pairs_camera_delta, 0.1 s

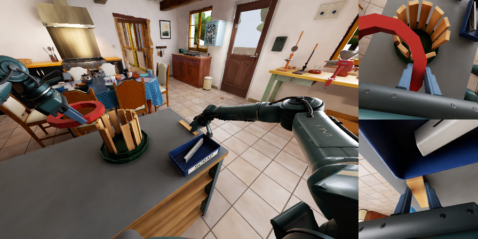R 90 68 741, -28 49 83, -82 32 -47, 31. L -377 -2 461, 32 59 74, 68 41 -61, 26. Base. Camera 490, 0 -83 -56

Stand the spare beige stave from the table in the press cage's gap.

R: position x=+1 y=-9 z=-8 rotation rx=+0.1 ry=+0.0 rz=+0.1 grip=-30 | L: position x=+0 y=-1 z=-1 rotation rx=+0.5 ry=-0.2 rz=+0.3 grip=-26 | base forward=+0 left=+0 turn_left=+0.0
